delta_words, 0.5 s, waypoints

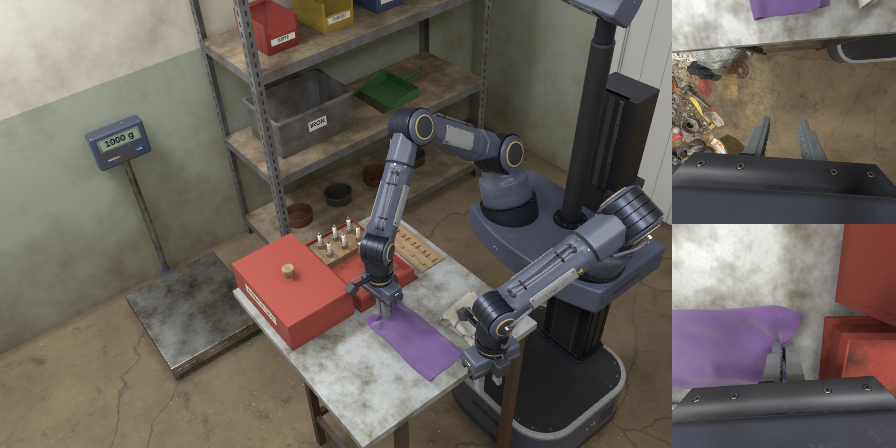R 7 1288 1127, 3 100 -5, -62 6 78, 4. L 217 1179 817, 0 100 0, 90 0 43, 35. Base. Camera 1301, -6 65 76, 100 9 0

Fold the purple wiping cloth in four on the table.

R right 27 up 61 near 33 tipaway 1 close 4 L right 0 B500500500
